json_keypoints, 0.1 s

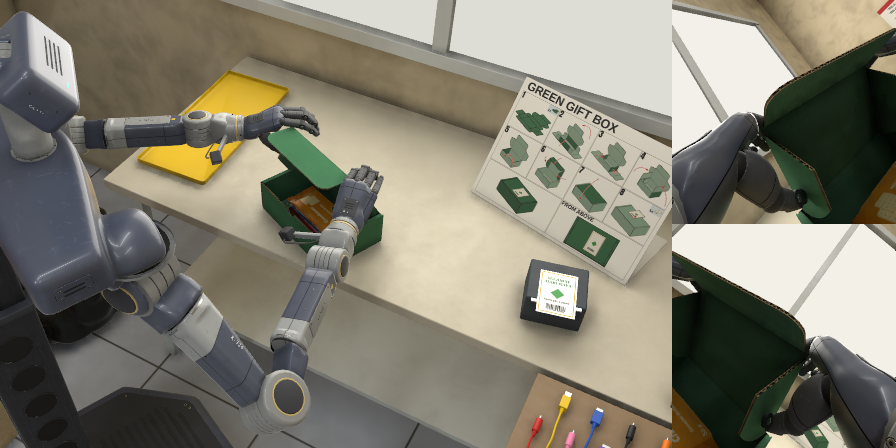R 608 -103 162, 68 45 -58, 48 33 82, 67, tips 16 6 125, 21 89 125, 4 88 125, -13 89 121, -28 89 109. L 611 105 162, 67 -47 -58, -47 34 -82, 68, tips 17 -5 124, 21 -89 125, 4 -88 125, -12 -89 122, -27 -89 109. Base. Camera -157 -1022 1263, 43 56 -71, 80 -60 2
{"right": {"points": [526.8, -157.0, 231.9, 587.3, -116.9, 126.9, 628.9, -88.2, 198.1], "thumb": [16.0, 6.1, 124.7], "index": [21.0, 89.1, 125.0], "middle": [3.8, 87.8, 125.4], "ring": [-12.7, 88.6, 121.4], "little": [-27.7, 89.5, 109.1]}, "left": {"points": [531.7, 161.7, 231.3, 591.0, 119.7, 126.1, 632.0, 89.7, 198.1], "thumb": [16.5, -5.5, 124.3], "index": [20.8, -89.1, 125.3], "middle": [3.9, -88.3, 125.4], "ring": [-12.1, -89.3, 121.6], "little": [-27.2, -89.0, 109.2]}, "base": [0.0, 0.0, 0.000]}

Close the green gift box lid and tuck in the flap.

{"right": {"points": [501.5, -155.7, 211.7, 562.2, -114.9, 107.2, 603.2, -86.7, 177.5], "thumb": [19.5, 6.9, 125.0], "index": [20.9, 88.0, 125.2], "middle": [3.8, 88.0, 125.4], "ring": [-12.7, 88.3, 121.3]}, "left": {"points": [505.9, 161.6, 210.7, 565.3, 118.7, 106.2, 605.8, 89.5, 177.2], "thumb": [19.4, -7.0, 124.9], "index": [20.8, -88.1, 124.8], "middle": [3.9, -88.1, 125.4], "ring": [-12.2, -89.1, 121.6], "little": [-27.2, -90.1, 108.5]}, "base": [0.2, 0.3, 0.000]}
